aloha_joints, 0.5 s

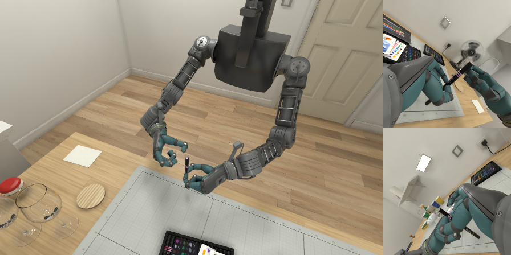R joints 50 10 -30 70 84 -38 39, 713 38 188, -4 100 -8, 100 4 0, 23, tips 16 21 106, 17 73 107, 6 44 73, -10 40 65. L joints 38 12 -18 79 64 -40 43, 723 50 119, 17 -96 -22, -98 -17 -2, 3, tips 18 -31 107, 19 -52 108, 6 -45 63, -10 -43 56. Torso joints 158. Base. Camera 1024 237 653, -65 -36 -67, -51 86 3
[0.664, 0.207, -0.315, 1.378, 1.109, -0.707, 0.749, 0.03, 0.018, -0.031, 0.107, 0.019, -0.052, 0.108, 0.006, -0.045, 0.063, -0.010, -0.043, 0.056, 0.876, 0.180, -0.521, 1.226, 1.471, -0.663, 0.674, 0.23, 0.016, 0.021, 0.106, 0.017, 0.073, 0.107, 0.006, 0.044, 0.073, -0.010, 0.040, 0.065, 0.158, 0.000, 0.000, 0.000]

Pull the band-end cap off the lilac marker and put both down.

[0.665, 0.207, -0.315, 1.377, 1.109, -0.707, 0.748, 0.00, 0.017, -0.032, 0.105, 0.020, -0.047, 0.105, 0.006, -0.045, 0.063, -0.010, -0.043, 0.056, 0.888, 0.119, -0.532, 1.174, 1.461, -0.631, 0.696, 0.20, 0.017, 0.024, 0.106, 0.017, 0.069, 0.107, 0.006, 0.044, 0.074, -0.010, 0.040, 0.065, 0.158, 0.000, 0.000, 0.000]
